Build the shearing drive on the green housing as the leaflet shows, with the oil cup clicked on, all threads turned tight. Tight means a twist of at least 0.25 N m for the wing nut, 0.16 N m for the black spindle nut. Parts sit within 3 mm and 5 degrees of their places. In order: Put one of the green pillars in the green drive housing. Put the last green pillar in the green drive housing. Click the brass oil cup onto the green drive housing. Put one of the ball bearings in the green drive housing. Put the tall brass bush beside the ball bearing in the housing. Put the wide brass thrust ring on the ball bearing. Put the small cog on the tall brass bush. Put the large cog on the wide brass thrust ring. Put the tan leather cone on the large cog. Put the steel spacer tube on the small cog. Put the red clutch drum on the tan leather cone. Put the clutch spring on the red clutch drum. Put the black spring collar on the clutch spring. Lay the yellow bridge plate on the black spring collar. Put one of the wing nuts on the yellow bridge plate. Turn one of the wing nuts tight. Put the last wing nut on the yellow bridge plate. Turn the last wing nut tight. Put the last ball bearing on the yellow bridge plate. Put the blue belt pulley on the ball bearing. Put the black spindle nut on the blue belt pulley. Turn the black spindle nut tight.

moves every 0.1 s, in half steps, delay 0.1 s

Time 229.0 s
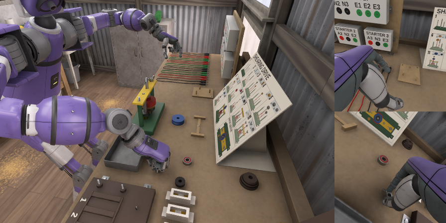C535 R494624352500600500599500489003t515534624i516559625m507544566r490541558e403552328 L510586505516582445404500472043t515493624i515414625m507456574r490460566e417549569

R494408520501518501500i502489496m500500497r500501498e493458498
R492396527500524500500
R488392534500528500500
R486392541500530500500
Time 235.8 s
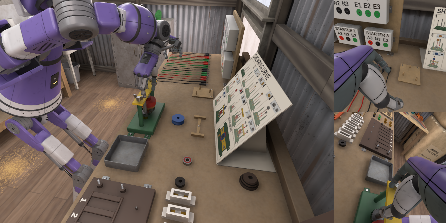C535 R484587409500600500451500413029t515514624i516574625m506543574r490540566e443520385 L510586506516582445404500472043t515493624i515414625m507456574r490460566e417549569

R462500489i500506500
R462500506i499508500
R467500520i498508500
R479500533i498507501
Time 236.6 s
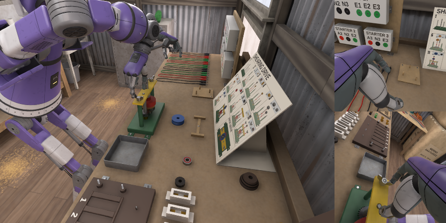C535 R475587413500600500451500413035t515514624i515586626m506543574r490540566e441518384 L510586505516582445404500472043t515493624i515414625m507456574r490460566e417549569

R538500503i500492500
R537500484i501490500
R531502471i502490500
R517502462i503492500
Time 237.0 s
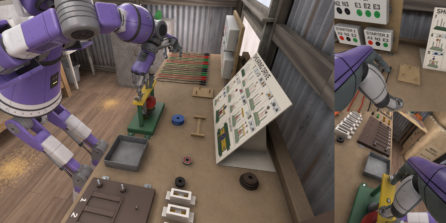C535 R482587414500600500451500413034t515514624i513583625m506543574r490540566e444521388 L510586505516582445404500472043t515493624i515414625m507456574r490460566e417549569

R500502459e490490471
R483500461i502501500
R470500471i501504500
R462500486i500506501
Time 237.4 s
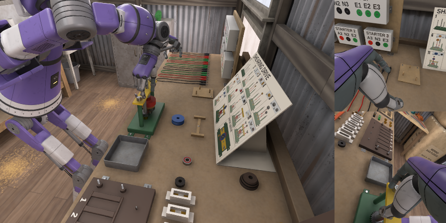C535 R482587407500600500451500413028t515514624i516572625m506543574r490540566e442520383 L510586505516582445404500472043t515493624i515414625m507456574r490460566e417549569

R462502503i499508501
R467502520i499509501
R476500533i498508500
R492500541i498505500
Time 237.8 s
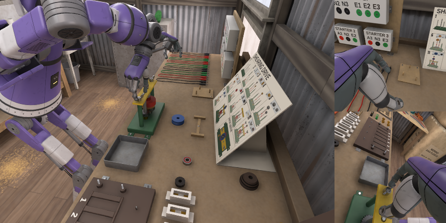C535 R476588407501600500451500413032t515514624i517578626m506543574r490540566e440517379 L510586505516582445404500472043t515493624i515414625m507456574r490460566e417549569

R509500538i498501500
R523500530i499498500
R535500520i499494500
R539500504i500492500
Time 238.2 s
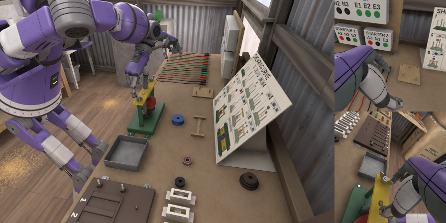C535 R476588414500600500451500413036t515514624i514587626m506543574r490540566e442519385 L510586505516582445404500472043t515493624i515414625m507456574r490460566e417549569

R537500487i501491500
R531502471i502490500
R518502461i503491499
R501502458
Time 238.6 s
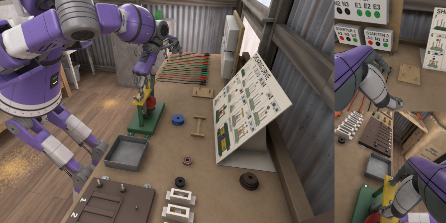C535 R483588413500600500451500413032t515514624i513579625m506543574r490540566e444521387 L510586506516582445404500472043t515493624i515414625m507456574r490460566e417549569

R486502461i502500500e486484467
R470502474i501504501
R462500486i500506501
R462500503i499508501
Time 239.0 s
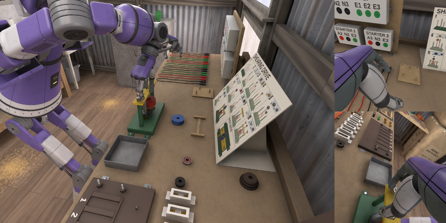C535 R481588406501600500451500413028t515514624i516571624m506543574r490540566e441519381 L510586505516582445404500472043t515493624i515414625m507456574r490460566e417549569

R465500519i499508501
R475500532i498509501
R490500539
R509500538
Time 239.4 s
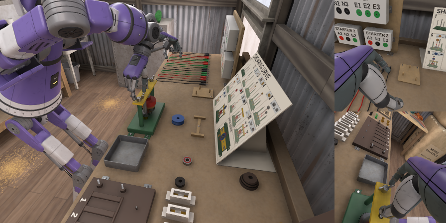C535 R474588409501600500451500413033t515514624i516582626m506543574r490540566e440517380 L510586505516582445404500472043t515493624i515414625m507456574r490460566e417549569

R523500533i499498500
R533502521i499495500
R539502504i500493499
R537500487i501491499
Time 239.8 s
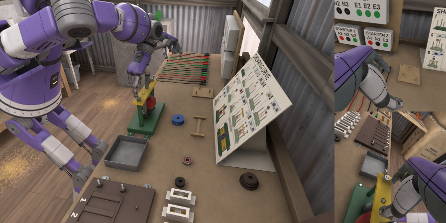C535 R478588415500600500451500413036t515514624i514587626m506543574r490540566e443519387 L510586505516582445404500472043t515493624i515414625m507456574r490460566e417549569

R532500473i502490500
R520502462i502492500
R503502459i502497500
R484502463
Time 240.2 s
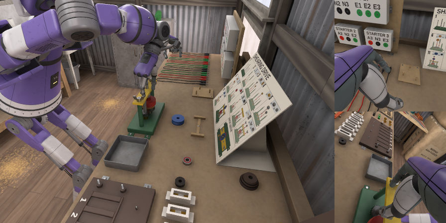C535 R484588411500600500451500413030t515514624i514575625m506543574r490540566e444521386 L510586506516582445404500472043t515493624i515414625m507456574r490460566e417549569

R471502469i501503501
R468502483i500505501
R469502496i500508501e488484484
R473500509i499508501
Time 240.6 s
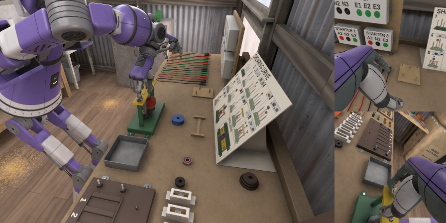C535 R480588406501600500451500413029t515514624i516573625m506543574r490540566e441519380 L510586505516582445404500472043t515493624i515414625m507456574r490460566e417549569

R478500515i499508501
R484500518i498508500
R488500517
R493500512i498501499
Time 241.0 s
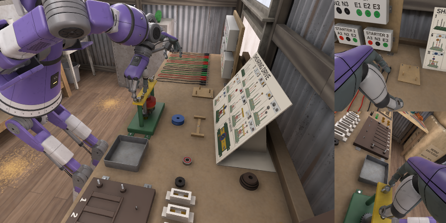C535 R476588408501600500451500413033t515514624i517582626m506543574r490540566e440517380 L510586505516582445404500472043t515493624i515414625m507456574r490460566e417549569

Ri497499500
Ri497497500
Ri498495500
Ri498494500
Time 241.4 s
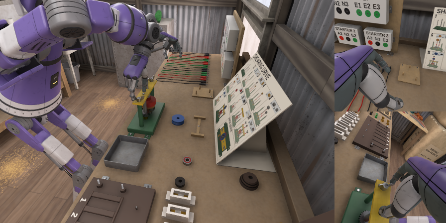C535 R475588409501600500451500413035t515514624i515585626m506543574r490540566e441517381 L510586505516582445404500472043t515493624i515414625m507456574r490460566e417549569

Ri499494499
Ri499493499
hold
R498498504i499493500
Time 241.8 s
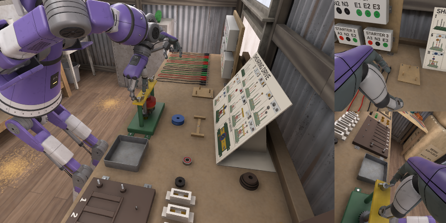C535 R475588409500600500451500413034t515514624i514583625m506543574r490540566e441517380 L510586505516582445404500472043t515493624i515414625m507456574r490460566e417549569

R500498511i500493500
R501498518i500492500
R502498523
R505498520i500490499
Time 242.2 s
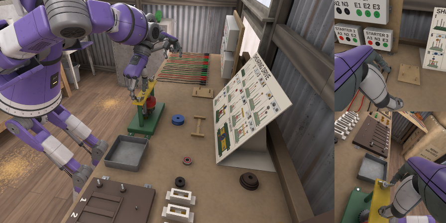C535 R475588410500600500451500413034t515514624i514583625m506543574r490540566e441518381 L510586505516582445404500472043t515493624i515414625m507456574r490460566e417549569

R504500516
R502500511i500486499
Ri501484499
Ri501482499
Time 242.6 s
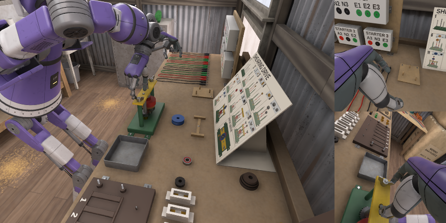C535 R475588412500600499451500413036t515514624i514586625m506543574r490540566e441518383 L510586505516582445404500472043t515493624i515414625m507456574r490460566e417549569

Ri501481499
Ri501480498
Ri501479498
Ri501478498
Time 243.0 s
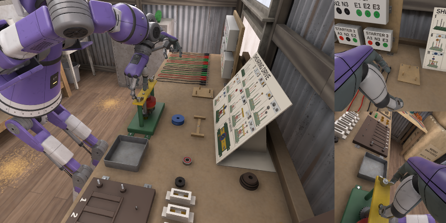C535 R475588412500600499451500413035t515514624i515585625m506543574r490540566e441518383 L510586505516582445404500472043t515493624i515414625m507456574r490460566e417549569

hold
Ri502478497
Ri502477497
hold
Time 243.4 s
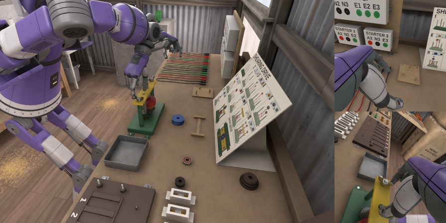C535 R475588412500600499451499413034t515514624i514583625m506543574r490540566e441518383 L510586505516582445404500472043t515493624i515414625m507456574r490460566e417549569

R507498513i502477496
R509498516i502476496
R512498519
R512498519i503475496
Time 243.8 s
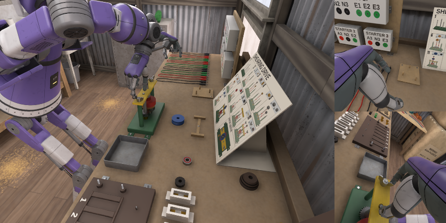C535 R475588412500600499451499413034t515514624i514583625m506543574r490540566e442518384 L510586505516582445404500472043t515493624i515414625m507456574r490460566e417549569

Ri503474496
Ri503472496
Ri503471495
Ri504470495
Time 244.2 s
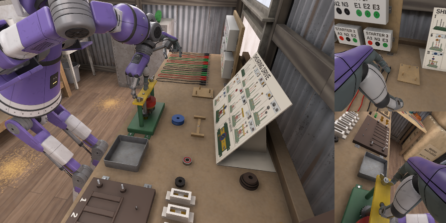C535 R476588413500600499451499413035t515514624i513585625m506543574r490540566e442519385 L510586505516582445404500472043t515493624i515414625m507456574r490460566e417549569

Ri504469494
Ri505468494
Ri505467494
R509498513i505466493
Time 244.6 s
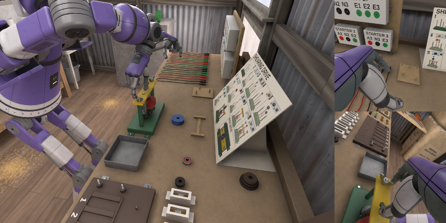C535 R476588413500600499450499413035t515514624i515584625m506543574r490540566e442519385 L510586505516582445404500472043t515493624i515414625m507456574r490460566e417549569

hold
R514500515i504465492
R516500515
R516498515
hold
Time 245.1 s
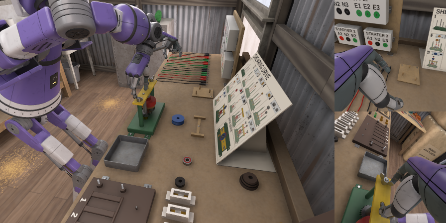C535 R476588413499600499450499413035t515514624i515584625m506543574r490540566e442519385 L510586505516582445404500472043t515493624i515414625m507456574r490460566e417549569

hold
R505498509 L506508489500504500500
R497498503 L507516469500510500500
R493496496 L510526441500518500500
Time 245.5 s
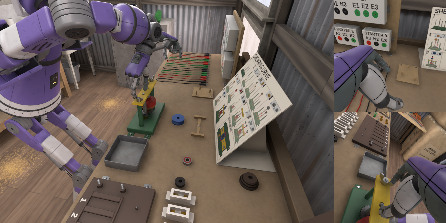C535 R475588412500600499450499413033t515514624i515582625m506543574r490540566e442519385 L510587503515582445404500474043t515493624i515414625m507456574r490460566e418549568

R492492491 L513534420500524500500e556492478
R496478496501496499500i502473493 L513538406500530500500e568490467
R499460496501494499500t500502500i500488498 L513536403500530500500
R496446484503484494500i499498500 L510540400499530501500
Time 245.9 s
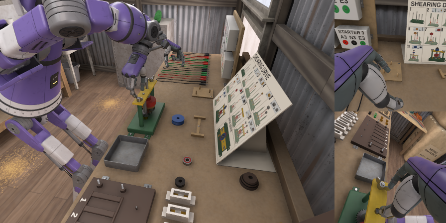C535 R473586410500600500452500413026t515514624i517567624m506543574r490540566e440517381 L512593486505582443400500492043t515493624i515414625m507456574r490460566e428548564

R491452464503474489500t500504500i498512502 L512540401499528501500
R505468446505468487500i498514502 L510538400500528500500
R521482437506464486500i499509501e460482439 L511538394500530500500e570504437
R536494436505462485500 L512538399499530499500e566506433
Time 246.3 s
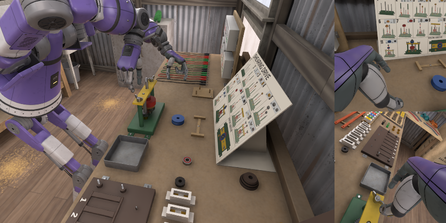C535 R474578402507600504469506405026t515518624i515573625m506543574r490540566e434511372 L514601465492582443401499513043t515493624i515414625m507456574r490460566e443549553

R542498436505462485500 L513538400499530499500e563512424
R542500436505462485500 L513538400500528500500
R542500436505464485500 L512534399500528500500
R543508438505464485500 L509540401500528500500
